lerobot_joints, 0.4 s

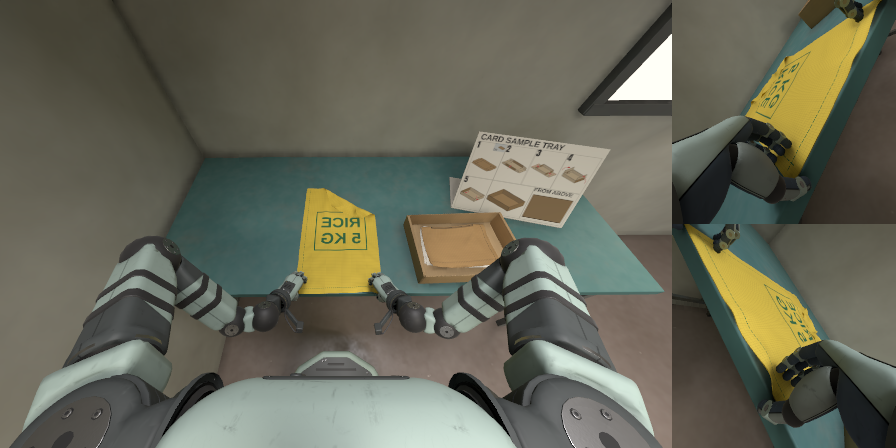R joints 74 33 22 115 -54 53 -103, 377 -131 807, 20 8 -98, 90 37 22, 37, tips 12 14 104, 18 64 105, 3 65 105, -11 65 102. L joints 73 30 23 114 -55 56 -101, 382 119 806, 22 -7 -97, -91 35 -23, 39, tips 13 -14 104, 18 -65 105, 4 -65 105, -11 -65 102. Torso joints 828. Base. Head 0 55. Camera 125 0 1550, 57 0 -82, 0 -100 0
{"right_j1.pos": 73.9, "right_j2.pos": 32.6, "right_j3.pos": 22.0, "right_j4.pos": 115.1, "right_j5.pos": -54.4, "right_j6.pos": 52.8, "right_j7.pos": -102.9, "right_grip.pos": 47, "right_thumb_x.pos": 12.5, "right_thumb_y.pos": 14.4, "right_thumb_z.pos": 104.2, "right_index_x.pos": 17.7, "right_index_y.pos": 64.3, "right_index_z.pos": 105.3, "right_middle_x.pos": 3.4, "right_middle_y.pos": 64.6, "right_middle_z.pos": 105.3, "right_ring_x.pos": -10.6, "right_ring_y.pos": 64.9, "right_ring_z.pos": 102.3, "left_j1.pos": 73.4, "left_j2.pos": 29.6, "left_j3.pos": 22.8, "left_j4.pos": 114.0, "left_j5.pos": -54.6, "left_j6.pos": 56.3, "left_j7.pos": -101.4, "left_grip.pos": 49, "left_thumb_x.pos": 12.5, "left_thumb_y.pos": -13.5, "left_thumb_z.pos": 104.3, "left_index_x.pos": 17.8, "left_index_y.pos": -65.3, "left_index_z.pos": 105.4, "left_middle_x.pos": 3.9, "left_middle_y.pos": -65.4, "left_middle_z.pos": 104.7, "left_ring_x.pos": -10.8, "left_ring_y.pos": -64.7, "left_ring_z.pos": 102.5, "t1.pos": 827.7, "forward.pos": 0.0, "left.pos": 0.0, "turn_left.pos": 0.0, "pan.pos": 0.0, "tilt.pos": 54.9}

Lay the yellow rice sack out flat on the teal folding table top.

{"right_j1.pos": 53.6, "right_j2.pos": 33.2, "right_j3.pos": 29.6, "right_j4.pos": 103.8, "right_j5.pos": -83.5, "right_j6.pos": 40.6, "right_j7.pos": -128.9, "right_grip.pos": 47, "right_thumb_x.pos": 12.6, "right_thumb_y.pos": 15.1, "right_thumb_z.pos": 104.2, "right_index_x.pos": 17.7, "right_index_y.pos": 64.3, "right_index_z.pos": 105.3, "right_middle_x.pos": 3.3, "right_middle_y.pos": 64.7, "right_middle_z.pos": 105.8, "right_ring_x.pos": -10.6, "right_ring_y.pos": 65.5, "right_ring_z.pos": 102.3, "left_j1.pos": 52.6, "left_j2.pos": 31.7, "left_j3.pos": 31.5, "left_j4.pos": 102.9, "left_j5.pos": -83.4, "left_j6.pos": 42.7, "left_j7.pos": -129.8, "left_grip.pos": 48, "left_thumb_x.pos": 12.6, "left_thumb_y.pos": -13.1, "left_thumb_z.pos": 105.0, "left_index_x.pos": 16.9, "left_index_y.pos": -63.4, "left_index_z.pos": 105.4, "left_middle_x.pos": 4.1, "left_middle_y.pos": -65.3, "left_middle_z.pos": 105.1, "left_ring_x.pos": -10.8, "left_ring_y.pos": -64.6, "left_ring_z.pos": 102.4, "t1.pos": 826.7, "forward.pos": 0.2, "left.pos": 0.0, "turn_left.pos": 0.0, "pan.pos": 0.0, "tilt.pos": 54.9}
